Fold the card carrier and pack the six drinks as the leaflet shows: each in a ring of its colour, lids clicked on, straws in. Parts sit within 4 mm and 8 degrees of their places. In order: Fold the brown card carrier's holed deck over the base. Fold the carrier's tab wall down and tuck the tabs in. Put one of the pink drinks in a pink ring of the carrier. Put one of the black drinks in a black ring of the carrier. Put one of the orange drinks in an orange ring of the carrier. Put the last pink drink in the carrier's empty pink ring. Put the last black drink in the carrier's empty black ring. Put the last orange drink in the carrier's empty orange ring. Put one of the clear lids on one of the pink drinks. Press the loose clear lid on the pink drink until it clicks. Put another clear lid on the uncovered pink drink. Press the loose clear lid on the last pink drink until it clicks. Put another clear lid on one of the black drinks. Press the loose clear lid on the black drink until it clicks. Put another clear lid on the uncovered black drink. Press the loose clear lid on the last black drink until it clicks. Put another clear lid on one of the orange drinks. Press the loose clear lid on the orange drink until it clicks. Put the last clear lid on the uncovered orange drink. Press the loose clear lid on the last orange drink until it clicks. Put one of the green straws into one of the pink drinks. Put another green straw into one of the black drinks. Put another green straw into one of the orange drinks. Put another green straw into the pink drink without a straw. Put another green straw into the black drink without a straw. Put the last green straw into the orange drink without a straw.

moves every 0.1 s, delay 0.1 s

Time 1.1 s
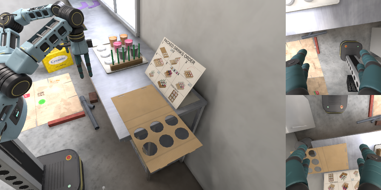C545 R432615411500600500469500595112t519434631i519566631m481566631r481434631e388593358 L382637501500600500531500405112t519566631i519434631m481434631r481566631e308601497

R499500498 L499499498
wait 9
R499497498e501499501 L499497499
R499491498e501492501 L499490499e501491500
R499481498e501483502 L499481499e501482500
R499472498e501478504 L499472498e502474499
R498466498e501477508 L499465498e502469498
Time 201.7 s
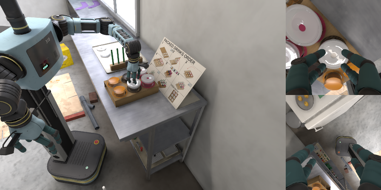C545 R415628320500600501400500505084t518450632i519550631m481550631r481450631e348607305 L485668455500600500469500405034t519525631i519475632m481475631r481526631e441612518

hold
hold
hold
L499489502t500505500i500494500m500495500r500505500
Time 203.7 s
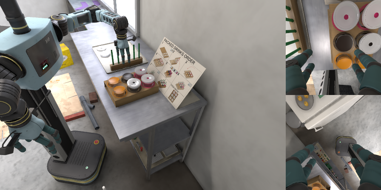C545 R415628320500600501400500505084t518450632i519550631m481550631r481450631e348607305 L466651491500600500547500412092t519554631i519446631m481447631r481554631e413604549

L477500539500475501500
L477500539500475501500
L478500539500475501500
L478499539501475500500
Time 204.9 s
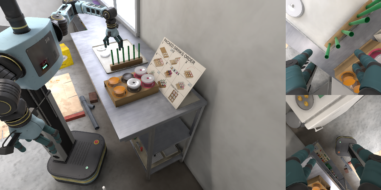C545 R415628320500600501400500505084t518450632i519550631m481550631r481450631e348606305 L446651528500600499597500474092t519554631i519446631m481447631r481554631e374596557

L476502542501475500500
L475505545500475500500
L473507547500475500500
L471510551500475500500e468497490
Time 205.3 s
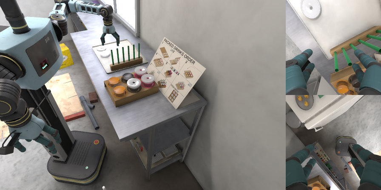C545 R415628320500600501400500505084t518450632i519550631m481550631r481450631e348606305 L439652541500600500600500501092t519554631i519446631m481447631r481554631e362594555

L469513554501475500500
L468517557501476500500
L467521559501477500500
L466525560501480501500e481500492
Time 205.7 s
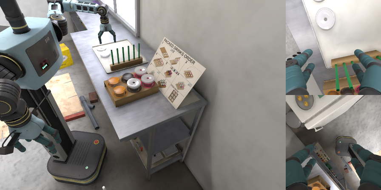C545 R415628320500600501400500505084t518450632i519550631m481550631r481450631e348606305 L430656558501600499596500528092t519554631i519446631m481447631r481554631e353593552

L466528560501483501500
L467532559501487500500
L468536557501490500500
L469539556
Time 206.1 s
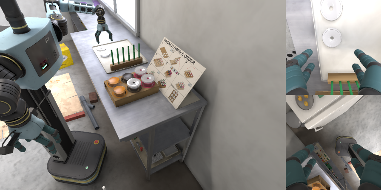C545 R415628320500600501400500505084t518450632i519550631m481550631r481450631e348606305 L420666577500600499589500545092t519554631i519446631m481447631r481554631e350594551

L469542554501497500500e506514504
L471542551
L473540547
L478533539
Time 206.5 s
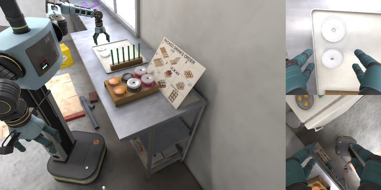C545 R415628320500600501400500505084t518450632i519550631m481550631r481450631e348607305 L410679594500600499587500549092t519554631i519446631m481447631r481554631e353598552

L484525530
L491515518
hold
hold
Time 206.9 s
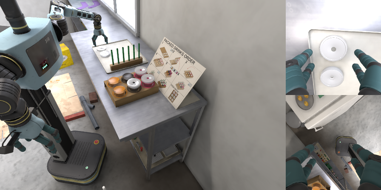C545 R415628320500600500400500505084t518450632i519550631m481550631r481450631e348607305 L405686603500600499587500548092t519554631i519446631m481447631r481554631e356601554

hold
hold
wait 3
L500500498
hold
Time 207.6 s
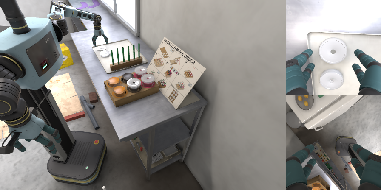C545 R415628320500600500400500505084t518450632i519550631m481550631r481450631e348606305 L405687604500600500588500548092t519554631i519446631m481447631r481554631e356601554

hold
L500499499
hold
hold
L499506501
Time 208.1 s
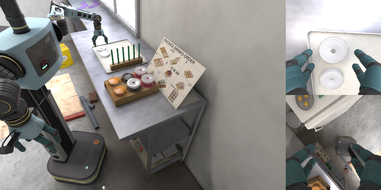C545 R415628320500600500400500505084t518450632i519550631m481550631r481450631e348606305 L405687603500600500588500548092t519554631i519446631m481447631r481554631e356601554

L498512501
L498521501
L499525501
L500525501e510511503
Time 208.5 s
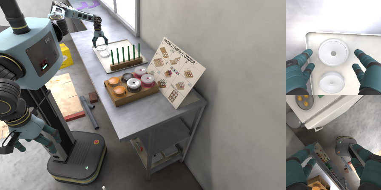C545 R415628320500600500400500505084t518450632i519550631m481550631r481450631e348607305 L405692604500600500588500548092t519554631i519446631m481447631r481554631e358602554

L500521500e506510501
L500513500
hold
L499502500
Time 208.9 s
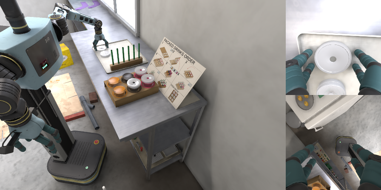C545 R415628320500600500400500505084t518450632i519550631m481550631r481450631e348606305 L405698604500600500588500548092t519554631i519446631m481447631r481554631e360605555

hold
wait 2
Lt500489500i500511500m500511500r500488500
hold
Lt500489500i500511500m500511500r500488500
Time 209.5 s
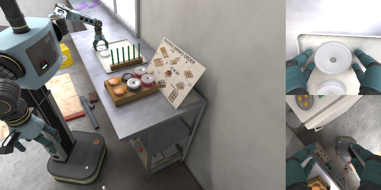C545 R415628320500600500400500505084t518450632i519550631m481550631r481450631e348606305 L405698604500600500588500548083t519549632i519450631m481451631r481549631e360605555

Lt500501500i500499500m500500499r500499500
Lt500498500i500504500m500506500r500495500
hold
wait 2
L500489499
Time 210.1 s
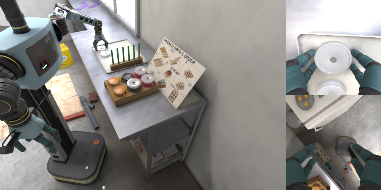C545 R415628320500600500400500505084t518450632i519550631m481550631r481450631e348606305 L405698604500600500588500548077t519546631i519453631m481452631r481547631e360605555

L500478499
L500460498
L501446496500501500500
L503435492500504500500e478480491
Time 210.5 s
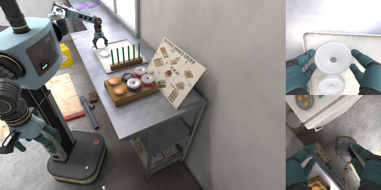C545 R415628320500600500400500505084t518450632i519550631m481550631r481450631e348606305 L405688604500600500588500548077t519546631i519453631m481452631r481547631e357601554

L506430486500508500500e479481491
L511430477500513500500e480481490
L515434469499517500500e484482491
L519444462499521501500e489485493
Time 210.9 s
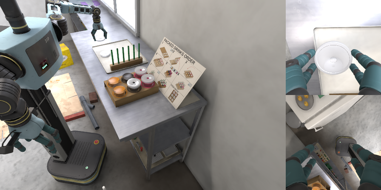C545 R415628320500600500400500505084t518450632i519550631m481550631r481450631e348606305 L408667598501600501592499538077t519546631i519453631m481452631r481547631e350595551

L521454457499523501500
L522465455500525500500
L523474454499525500500
L523482453499526500500
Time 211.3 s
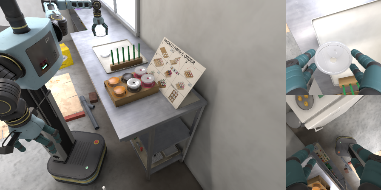C545 R415628320500600500400500505084t518450632i519550631m481550631r481450631e348606305 L415654585500600501599500514077t519546631i519453631m481452631r481547631e347591549

L523488453499526500500e504500502
L524493453499526500500e505501503
L524496453499526500500e509503505
L523498453499526500500e511503506
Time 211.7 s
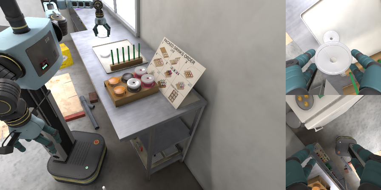C545 R415628320500600500400500505084t518450632i519550631m481550631r481450631e348606305 L422651570500600501599500486077t519546631i519453631m481452631r481547631e349591550

L523499453499526500500e513504507
L523500453499525500500
L523500453499525500500
L523500454500525500500
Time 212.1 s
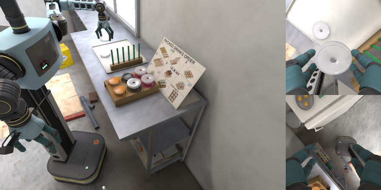C545 R415628320500600500400500505084t518450632i519550631m481550631r481450631e348606305 L430651555500600500591500459077t519546631i519453631m481452631r481547631e354592552

L523500454500526500500
L523500454499526500500
L523500453499526499500
L523500453499525499500
